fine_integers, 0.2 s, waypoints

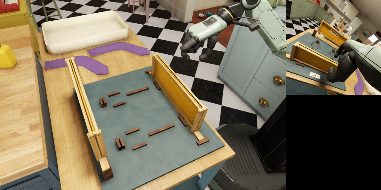R 538 -15 219, 20 8 -98, 94 26 21, 27, tips 22 24 129, 22 88 130, 8 53 89, -14 48 80. Base. Camera 756 577 658, -3 -68 -73, -100 4 1
53777,-1515,21892,18307,24011,2770,2684,2186,2443,12917,2205,8779,13045,777,5297,8937,-1364,4832,7957,0,0,0

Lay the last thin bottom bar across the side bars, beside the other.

53003,-1887,22600,18327,24065,2716,2745,2190,2402,12854,2199,8814,13040,772,5306,8901,-1361,4796,7894,21,0,-1
